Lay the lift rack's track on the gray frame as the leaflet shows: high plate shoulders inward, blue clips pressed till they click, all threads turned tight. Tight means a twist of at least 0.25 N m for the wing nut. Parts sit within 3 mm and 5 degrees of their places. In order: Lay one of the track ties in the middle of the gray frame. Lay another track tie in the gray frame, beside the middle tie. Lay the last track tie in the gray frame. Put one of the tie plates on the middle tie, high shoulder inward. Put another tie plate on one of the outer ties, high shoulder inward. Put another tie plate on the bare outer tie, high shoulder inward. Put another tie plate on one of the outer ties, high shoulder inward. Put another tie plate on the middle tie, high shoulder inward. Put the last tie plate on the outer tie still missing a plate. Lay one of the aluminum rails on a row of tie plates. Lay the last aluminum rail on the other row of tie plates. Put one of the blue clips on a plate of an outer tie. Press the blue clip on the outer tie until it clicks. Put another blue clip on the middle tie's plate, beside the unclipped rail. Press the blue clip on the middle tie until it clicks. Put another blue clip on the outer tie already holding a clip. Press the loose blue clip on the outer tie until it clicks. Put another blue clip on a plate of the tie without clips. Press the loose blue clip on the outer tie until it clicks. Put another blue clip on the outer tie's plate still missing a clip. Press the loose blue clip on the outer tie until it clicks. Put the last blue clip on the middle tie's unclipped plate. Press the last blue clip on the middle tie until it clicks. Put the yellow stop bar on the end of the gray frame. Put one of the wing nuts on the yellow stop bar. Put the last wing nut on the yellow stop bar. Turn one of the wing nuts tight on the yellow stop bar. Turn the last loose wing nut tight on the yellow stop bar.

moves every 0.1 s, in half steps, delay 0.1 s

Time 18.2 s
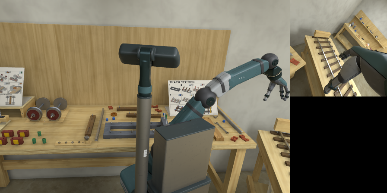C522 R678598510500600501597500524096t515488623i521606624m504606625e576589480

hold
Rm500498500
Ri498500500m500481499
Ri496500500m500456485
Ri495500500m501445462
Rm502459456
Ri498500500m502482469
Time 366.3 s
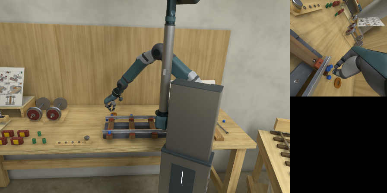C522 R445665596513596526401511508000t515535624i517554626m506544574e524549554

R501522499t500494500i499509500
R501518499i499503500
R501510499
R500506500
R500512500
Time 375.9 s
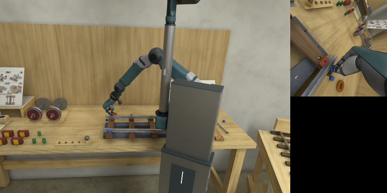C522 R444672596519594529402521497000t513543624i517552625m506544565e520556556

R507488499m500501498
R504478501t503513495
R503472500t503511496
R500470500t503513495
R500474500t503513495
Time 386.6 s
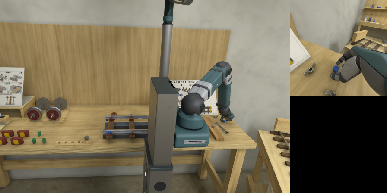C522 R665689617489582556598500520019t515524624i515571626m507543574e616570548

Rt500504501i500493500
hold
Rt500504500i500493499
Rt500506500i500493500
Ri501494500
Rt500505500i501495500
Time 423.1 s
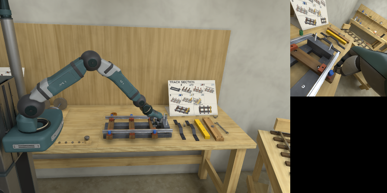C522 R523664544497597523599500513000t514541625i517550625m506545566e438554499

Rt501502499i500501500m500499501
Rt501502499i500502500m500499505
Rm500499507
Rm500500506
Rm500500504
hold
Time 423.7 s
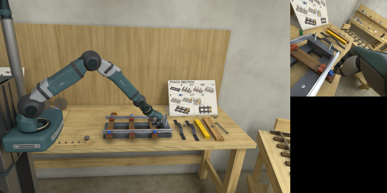C522 R523664544497597523599500513000t515539625i517550625m506543571e438554499

hold
Rt500503499
hold
hold
Ri500501500
hold
hold
hold
Ri500502500
hold
hold
hold
hold
hold
hold
hold
hold
hold
hold
hold
Rt500503499
hold
hold
hold
hold
hold
hold
hold
hold
hold
hold
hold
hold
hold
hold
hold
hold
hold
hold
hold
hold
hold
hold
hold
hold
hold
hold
Ri500503500
hold
hold
Ri500502500
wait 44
R497500503i500502500
R487500521501496501500t500501499i500504501
R472500545500494503500t500493500i499512502
R456500566501490504500t500485499i498519501m500500501
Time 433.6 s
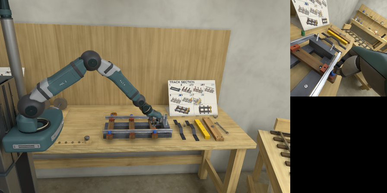C522 R522664547496597523599501514000t514538624i518551626m506543573e438554499

R445500580501488504500t500485500i497522501
R437500585501486504500i498513499
R433500586500486506500t500496500i499505499
R428500586500486506500
R425500583500486506500t501501500
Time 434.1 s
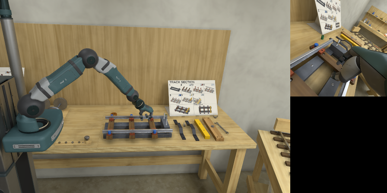C522 R506665568489597523597505526019t514523624i515571626m506543574e432553508

R422500580500486506500
R419500577500486506500
R415500573500486506500
R413502572500486506500
R412504568500484506500
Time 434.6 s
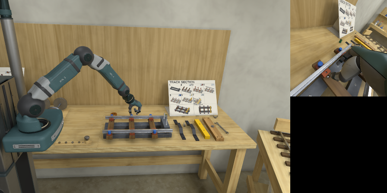C522 R485665587482596521592509538018t515524624i515571626m506543574e424552517

R411508566499484504500
R409518562500486506500
R409528556500488506500
R414532549499488504500
R421532542499488504500t500501500
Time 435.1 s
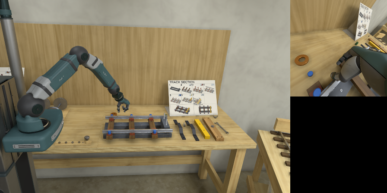C522 R462669602475595517586514549018t515524624i515571626m506543574e416553525

R439530532500490503500
R459526521
R479516510
hold
R499500499500500500500
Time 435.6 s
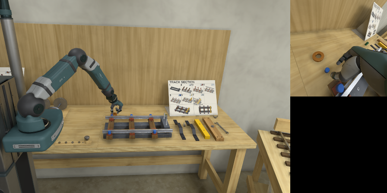C522 R450676608472595515583515554017t515525624i515571626m506543574e412557531

hold
R500502500
R497510506
R493518510500498500500
R493524513
R494524511500498500500
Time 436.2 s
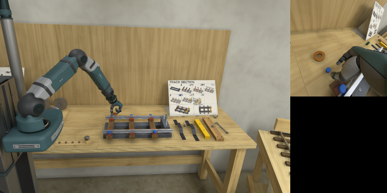C522 R450678609472595515582516555017t515525624i515571626m506543574e412558532

R493526510500498500500
R491524511500496500500
R490526510
R494524508500498500500
R497526503
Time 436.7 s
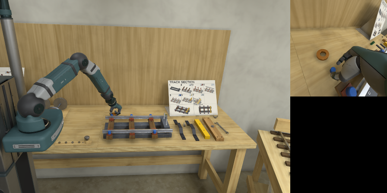C522 R448684612472595514581516557017t515525624i515571626m506543574e412564536

R499524501
R500516500
hold
hold
Rt500504500i500494499
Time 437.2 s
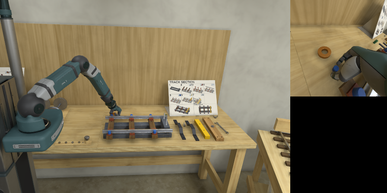C522 R447689613472595514581516557017t515525624i515571626m506543574e413568537

hold
Rt500504500i500495500
Rt500504500i500497500
Ri500497500
Rt499503500i500496500
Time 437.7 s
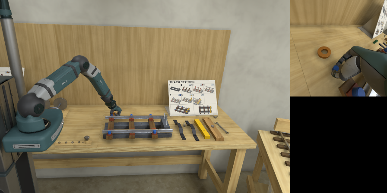C522 R447689613472595514581516557008t515530624i515565626m506543574e413568537

R500500500t499504500i500496500
Rt500503499i500497499
Rt501507498i501493497m500500497
Rt502511496i502489496
Rm500500497
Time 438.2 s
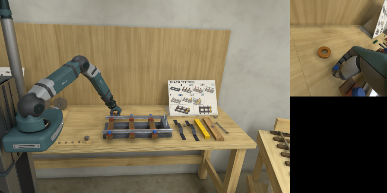C522 R447689613472595514581516557006t515532624i515562625m506544573e413568537

Rt501511497i501489497m500500497
R500498500t501510497m500500497
R500486500m500500497
R503470497
R514454486500504500500m500500497
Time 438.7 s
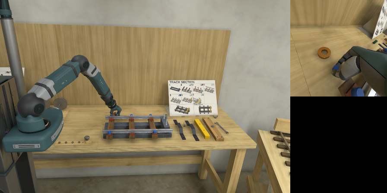C522 R447687613472595514581516557005t515533624i515562625m506544568e413567537

R526444472500506500500
R537432458500510500500
R545424446500512500500m500500497
R553428437500514500500
R558442428499516501500
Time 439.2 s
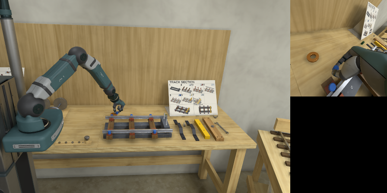C522 R456671603473595517585515550005t515533624i515562625m506544564e413554528

R563466418499518501500m500501499
R563486410500518500500
R561498405500520500500
R558504403499520501500
R554506398499520501500
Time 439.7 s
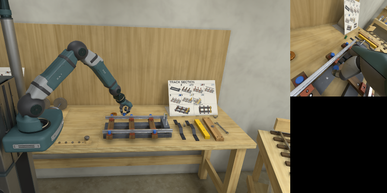C522 R472664581476595521592516535006t515533624i515562625m507545563e417545516

R550506397500520500500
R546506393500522500500
R541506394500522500500
R536508397500520500500
R530508405499518499500
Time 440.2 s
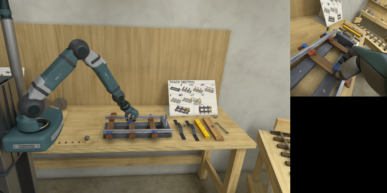C522 R483666555480595525597516516006t515533624i515562625m507545563e423542505

R522512425500514500500
R512514449500510500500
R507510473
hold
hold
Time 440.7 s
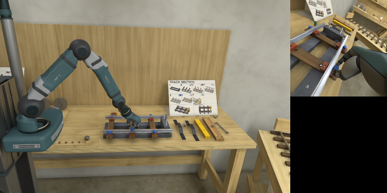C522 R487669541483595527599515507006t515533624i515562625m507545563e426541499

hold
R497508500500496497500
R496514499499494493500
R496512499
R500506500
R500506500
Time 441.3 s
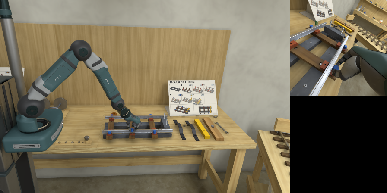C522 R487671541485595526599513510006t515533624i515562625m507545563e427542499

R500508500500500500500
R500510500
R500512500
R500512500
R500510500
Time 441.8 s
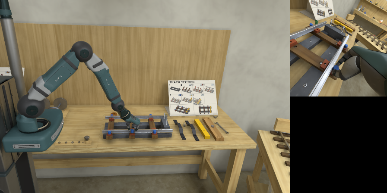C522 R487673541485595526599513510006t515533624i515562625m507545563e428544500

R500506500
hold
hold
Rt500505499i501494499
Rt500499500i500499500
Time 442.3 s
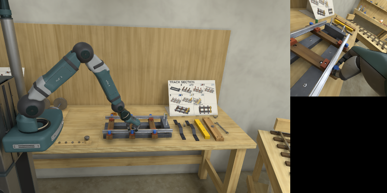C522 R487674541485595526599513510006t515533624i515562625m507545563e429545500

Rt500498500i500502500
R500500500t500497500i500504500
R500494500
R500484500t500503500i500496500m500499511
R501478499t500505499i500493498
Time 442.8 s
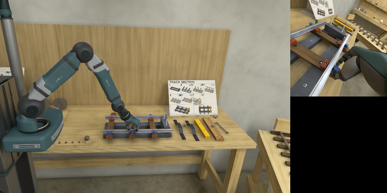C522 R487673541485595526599513510011t515529624i515566626m507545563e429544500

R500478497t500504501i500495500
R501486499t500503500i500496499
Rt500500501i500500501
hold
Rt500504500i501496500
Rt500506500i501494500
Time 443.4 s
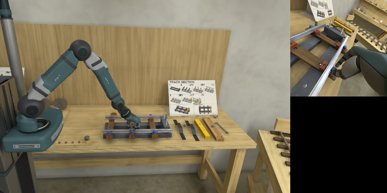C522 R487670541485596526599513510003t515533625i516560626m507544574e427542499

Rt500506500
Rt500505500i500495500
Rt500504500i500496500
Rt500505498i501494498
R500502500t501510496i502489496m500500497
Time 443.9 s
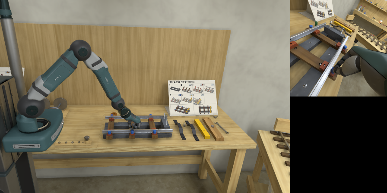C522 R487670541485596526599513510000t515540625i516553626m507544574e427542499

R501506499t501510497
R501508499t500504499i500499500m500500497
R500512500i500501500
R500514500t500504499i500502500m500500501
R497520500500500500500m500500502
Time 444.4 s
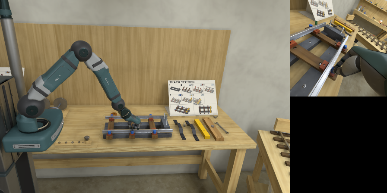C522 R488671541486596526599512510000t515539625i517549625m507544570e427543499

R497524500t500504499m500500503
R496528499
R496530501
R494530500t500507499
R493528501
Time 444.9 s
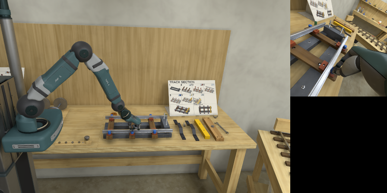C522 R488672541487596527599511510000t515536626i518546624m507544573e428544499

R493520501m500500501
R494510500
R494500500
R496490501i499503501
R497480500
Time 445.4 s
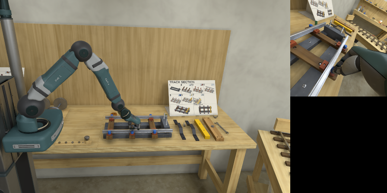C522 R487671541486596526599512510000t515538626i517550625m507544574e427543499

R500472500
R500470500t501511496i501492497m500500498
R500472500t501512496i501490497m500500497
R500484500t501508497i501494498m500500497
Rt501503499i500501500
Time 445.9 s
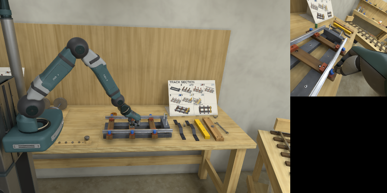C522 R487665541486596526599512510000t514541625i517550625m507544572e424539497

R500500500t502513496i502489496m500500498
Rt501509497i501492497m500500497
Rt501506498i501494498m500500497
Rt501504498i501496498m500500497 B505500500
Rt501505498i501496499m500500499 B513500500
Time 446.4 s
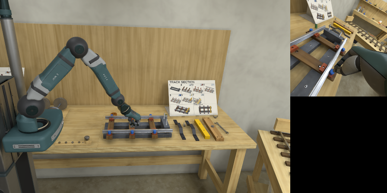C522 R487664541486596526599512510000t514541625i517552626m507544568e423539497

B524500500
B533500500
B542500500
Rt501504498 B550500500
B556500500
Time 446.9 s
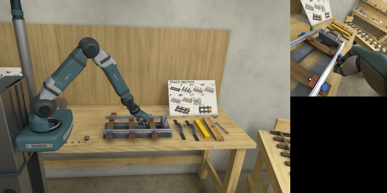C522 R503664542486596526599512510000t514541624i517552626m507544568e437539498

B562500500
Ri501497499 B566500500
B570500500
B571500500
Rt501504499i500499500m500500501 B571500500
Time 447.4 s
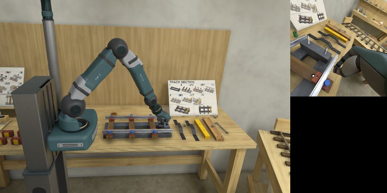C522 R537664546486596526599512510000t514540624i518550625m507544568e470539502

B570500500
Ri500499499m500500502 B568500500
Rt500504498m500500501 B563500500
B558500500
Rm500500499 B551500500
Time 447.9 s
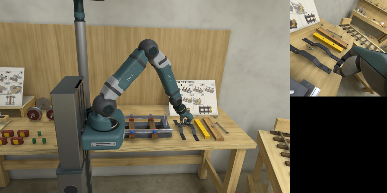C522 R573665549485596526599513510000t514541624i518552625m507544569e506539505

B544500500
B535500500
B526500500
B517500500
hold
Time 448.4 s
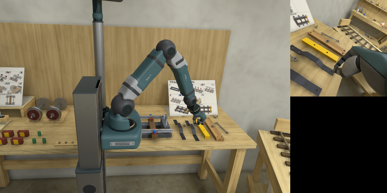C522 R592665551485596526599513510000t514541623i518552625m507544568e527539508

hold
hold
hold
hold
R513508518503500497500
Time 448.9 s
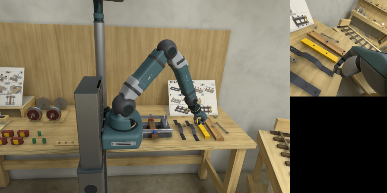C522 R593664551485596526599512510000t514541623i518552625m507544568e529539508

R524516538506500494500t500495501i499505502m500500501
R537526557509500494500t500482501i498519502m500500504
R545530568510500493500t500473500i498527500m500500506
R546532575513500490500
R544534578514502492500
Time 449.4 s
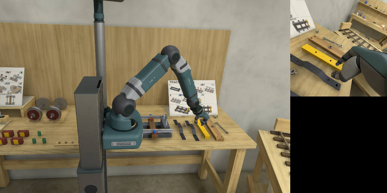C522 R601670564490594532599507511021t514521624i515572628m507544573e534546514

R541532575514502492500t501496500i500505498
R534528568513500493500i500501499
R525526551509500494500
R515524533507500496500i500499500
R507514516t500501500
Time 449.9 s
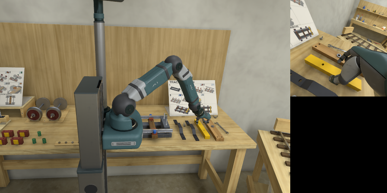C522 R610678582495591541599501511033t515514624i515580625m507544574e540560523

hold
Ri500499500
hold
R501502499
R504512501
R508524503501502501500
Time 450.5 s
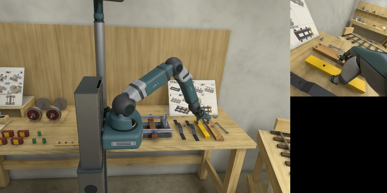C522 R610679583496591542599500510031t515515624i515578625m507544574e541563524

R507530501
R503530500
R503530500
R501528499
R501518499
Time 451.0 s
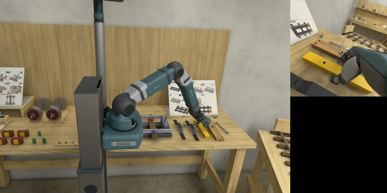C522 R612687583496590542600500509031t515515624i515578625m507544574e543569526

R500506500501500499500
hold
Rt500505501i500495500
hold
Ri500495500
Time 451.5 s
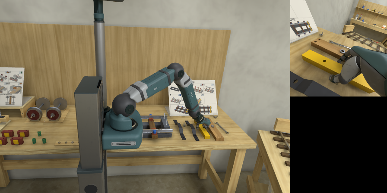C522 R612689583496590543600500509028t515517624i515576625m507544574e544571526

Rt500505500i500495500
Rt500505500i500495500
Rt500505500i500495500
Rt500505500i500495500
Rt500501499i500498499
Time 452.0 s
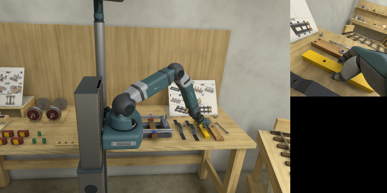C522 R612689583496590543600500509018t515523625i515570626m507544574e544571526

Rt500507498i500493498m500500499
Rt501513497i502487497m500500497
Rt501517496i502485496
Rt501516496m500500497
R500496500t501516496i501485496m500500497
R500488500i502485496m500500497
R500476500m500500497
R499462499
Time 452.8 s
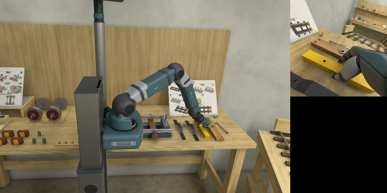C522 R612688583496590543600500509016t515525624i515568625m507544569e544570526

R497450497m500500497
R497434497
R497422497m500500497
R496412496
R494408497t502516496m500501498
